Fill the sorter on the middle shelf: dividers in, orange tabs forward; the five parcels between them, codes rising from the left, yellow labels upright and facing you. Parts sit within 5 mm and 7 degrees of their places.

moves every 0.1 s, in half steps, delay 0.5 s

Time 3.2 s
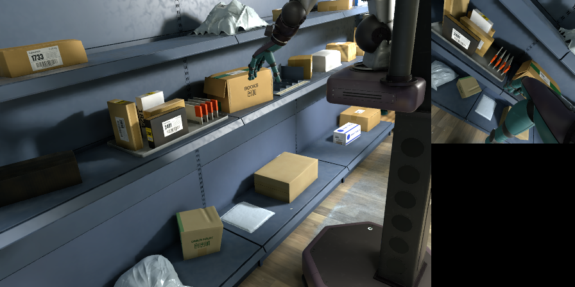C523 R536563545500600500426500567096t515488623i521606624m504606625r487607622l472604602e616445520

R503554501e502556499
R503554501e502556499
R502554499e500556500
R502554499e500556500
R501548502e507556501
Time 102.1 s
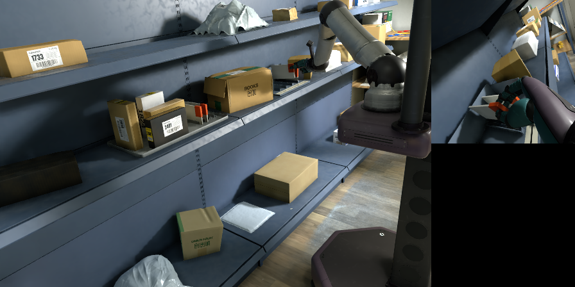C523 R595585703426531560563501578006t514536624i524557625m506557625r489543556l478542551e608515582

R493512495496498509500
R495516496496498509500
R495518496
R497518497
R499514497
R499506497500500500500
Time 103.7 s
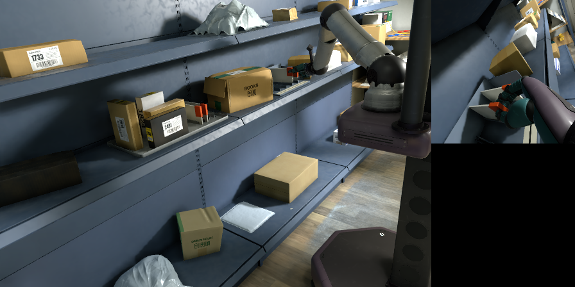C523 R592590702423526558562505579006t514536624i524557625m506557625r489543556l478542551e609520585

hold
hold
Rt503516495i497490496m500494498
Rt501505499i499497499m500498500
Rt500499500i500501500m500501500
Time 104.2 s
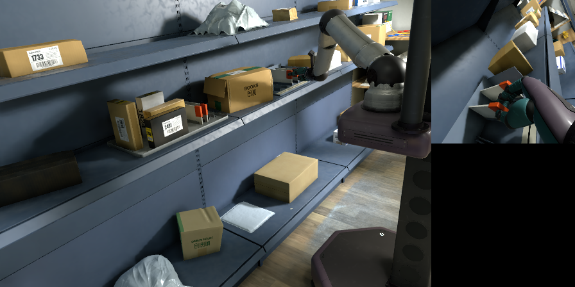C523 R592594703422520559561505579006t515536624i524556625m506557625r489543556l478542551e610524587

Rt500497500i501503500m500503500
Rt500495500i501505500m500505500
Rt501495500i500507500m500507500r500499502l500498504
Ri499505500m500503500r500498506l500499503
Rt501499500i499502500m500501500r500499504l501498506
Rr500499503l501500504
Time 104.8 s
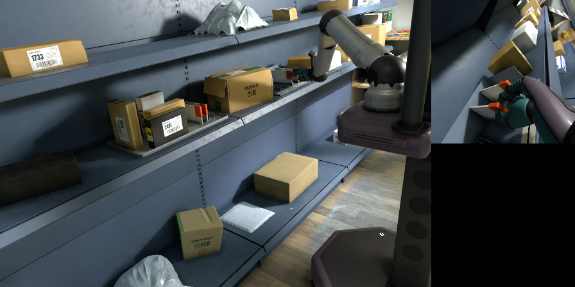C523 R592594703422520559561505579010t514534625i524558625m506559625r489543556l478542551e610524587

Rr500500502
Rl500500502
Rr500500502l500500502
Rr500500502
Rr500500502
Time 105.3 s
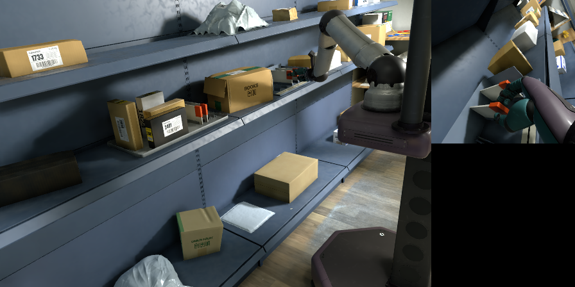C523 R592594703422520559561505579019t515530625i524564625m506564625r490541561l478540556e610524587

Rr500500502l501499501
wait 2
R515494484t500502500i500499500m500499500r500499501
R528492472
R531490454e501470486
R519492441
R495494421
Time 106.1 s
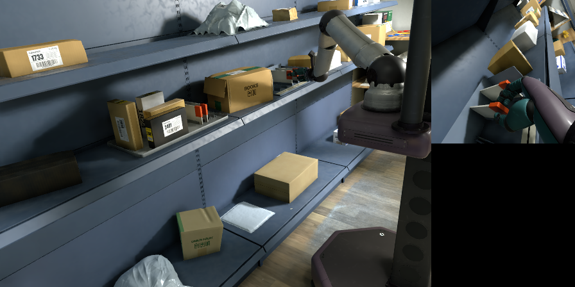C523 R592594703422520559561505579019t515530625i524564625m506564625r490541565l479539560e610524587

R478496403501500498500
R459496387
R445496377
R436496374501500498500e450452448
R432496372e446456446
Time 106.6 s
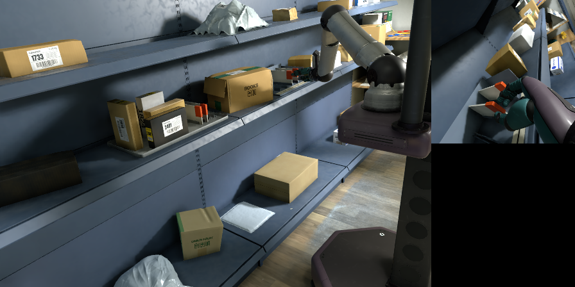C523 R596593694422520559561505579016t515532625i524563625m506563625r490540566l479539560e609518584

R431496371
R430498373
R427498374
R425498375501498498500
R419498380
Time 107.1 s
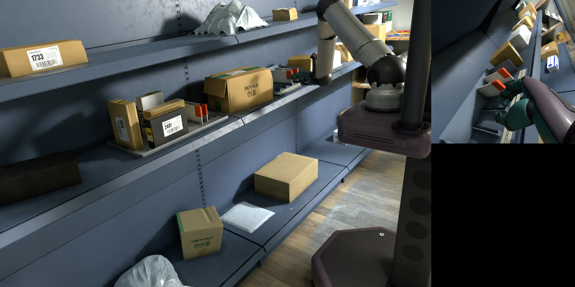C523 R586592671423521560562504579016t515532625i524563625m506563625r490540566l479539560e601508574

R413498384e448480441
R407498392501498498500
R399498397
R393498406501498498500
R389498411501498498500
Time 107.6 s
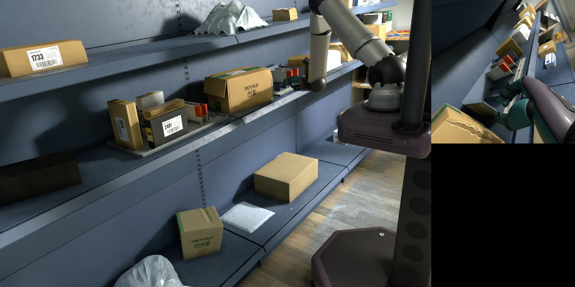C523 R571592646423521560562503579016t515532625i524563625m506563625r490540566l479539560e592501563

R388498413499498497500
R386498414499496497500
R386498412
R386498412499496497500
R388500413
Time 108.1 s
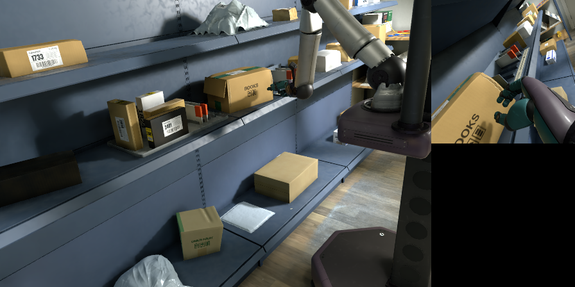C523 R550592626422522559561502579016t515532625i524563625m506563625r490540566l479539560e582498552

R388498415
R388500415501498498500e457516451
R386498414e457520451
R386498412499496497500
R388498415
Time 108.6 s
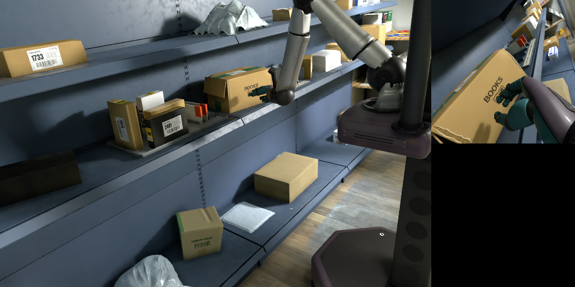C523 R527592608422524557559501581016t515532625i524563625m506563625r490540566l479539560e574499542

R391498416499496497500
R398500421
R413498433
R434498448
R461498469
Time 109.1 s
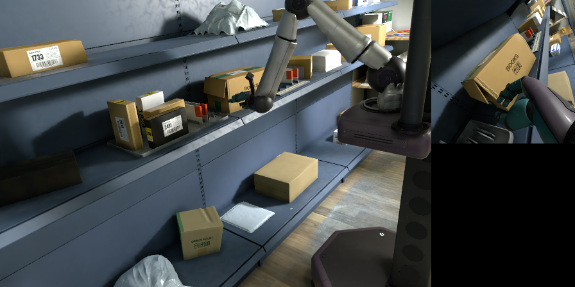C523 R503592591421525556558500581016t515532625i524563625m506563625r490540566l479539560e565502533

R482498484
hold
hold
hold
hold
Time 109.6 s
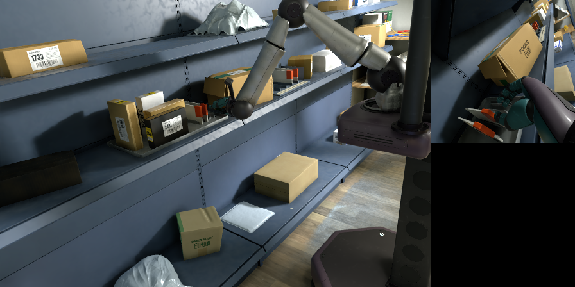C523 R486592579421526555557500582016t515532625i524563625m506563625r490540566l479539560e559508527

hold
R504498501
R506498502
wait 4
R493504512501500498500
R483508521
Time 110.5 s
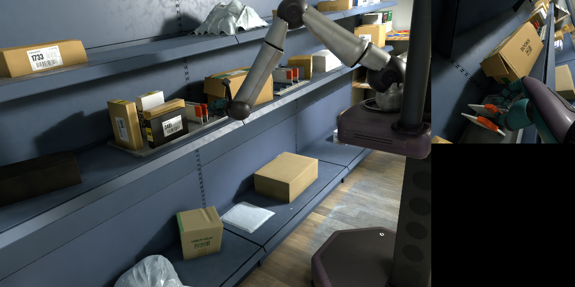C523 R486592578421526555557500582016t515532625i524563625m506563625r490540566l479539560e559508527

R476510527
R475510525
R477508519
R481506516
R487504512
hold
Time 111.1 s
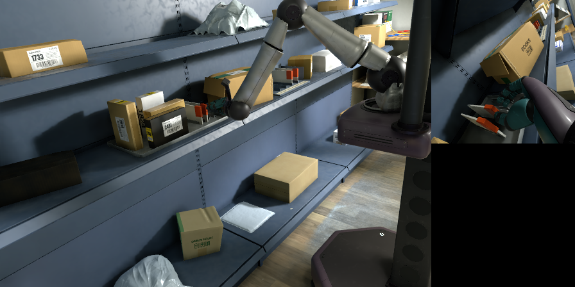C523 R484593580421527555557499582016t515532625i524563625m506563625r490540566l479539560e558510528

hold
hold
hold
Rt500506500i500495500m500495500
R503498499
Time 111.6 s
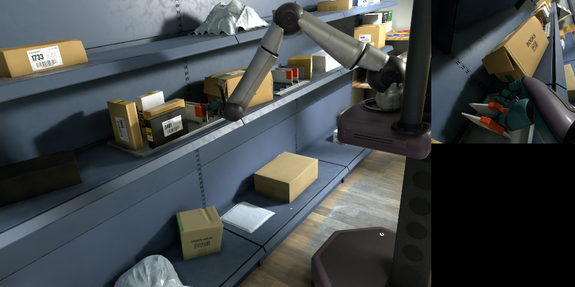C523 R480594584421527555557499582016t515532625i524563625m506563625r490540566l479539560e556513529

Ri500495500m500495500
Rt500501500i500499500m500495500
Rt500506498i500497499m500498499
Rt501515495i499494498m500495497r500501498l500501498
Rt502523491i498491496m499492495r500500497l501500497
Rt502523491i498490496m499490495
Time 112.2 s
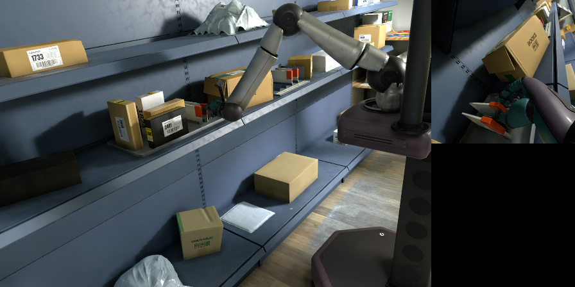C523 R480594584421527555557499582009t515535625i524559626m506559626r490540566l479539560e556513530

Ri498489496r500500497l501500497
Rr500500497
Rl500500498
Rr500500497l500500498
hold
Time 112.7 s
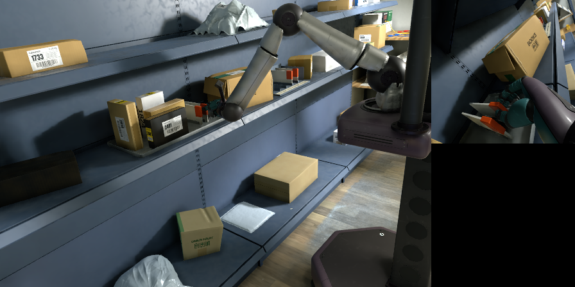C523 R480594584421527555557499582006t515537624i524558625m506558625r490540563l479539557e556513529

Rr500501497l500501498
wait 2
R502482501501500503500r500501498l500501498
R504468500502500505500
R513460499504498506500
R529464498r500502499l500501499
R555472496503494503500
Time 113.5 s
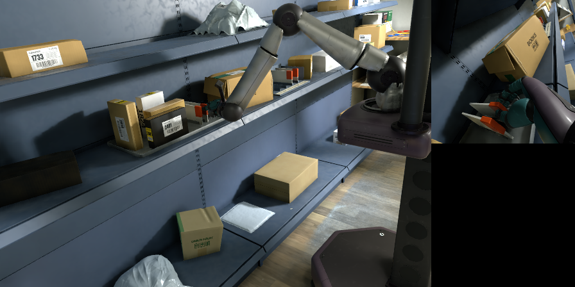C523 R480594584421527555557499582006t515537624i524558625m506557625r490541558l478540553e556513529

R582478494501492503500
R611484492501490503500
R630488491500488500500
R643492492500488500500
R649494494500488500500
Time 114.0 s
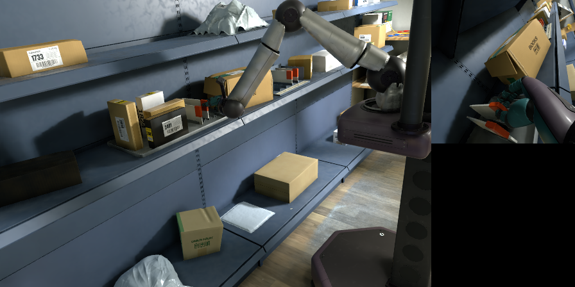C523 R482589584420524555556499583006t515537624i524558625m506558625r490542556l478542551e560508529

R650498497499490502500
R648498501499490502500
R645498510
R640496521501498503500
R635496534501502503500
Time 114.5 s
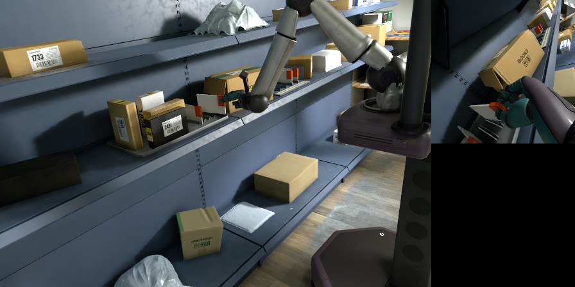C523 R505586582416523549550499587006t515537624i524558625m506558625r490543556l478542550e570496529

R632496548501506503500
R630496558500510500500
R627496565500514500500e526496538
R627496572500516500500
R626496574500516500500
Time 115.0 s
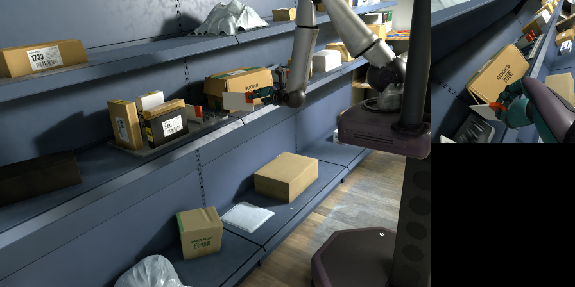C523 R533586583413523545546499589006t515537624i524558625m506558625r490543556l478542550e578491533

R625496575500516500500
R624496577499516502500
R620496582499516502500
R616496587500516500500
R604496591500514500500
